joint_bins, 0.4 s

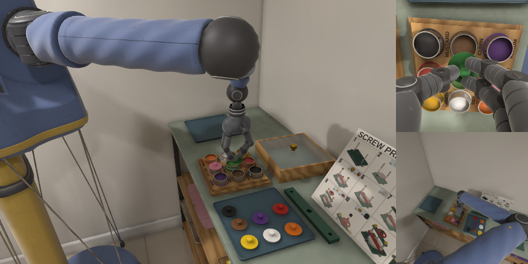R joints 95 71 -115 115 -71 -7 -22, 594 -497 124, 0 0 -100, -90 44 0, 4, tips 0 -15 176, 15 14 178, -15 10 178. Torso joints 873. Camera -99 -1161 749, 53 70 -47, 77 -63 -6

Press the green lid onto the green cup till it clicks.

120 112 131 125 132 125 141 0 128 128 128 128 128 128 128 128 128 128
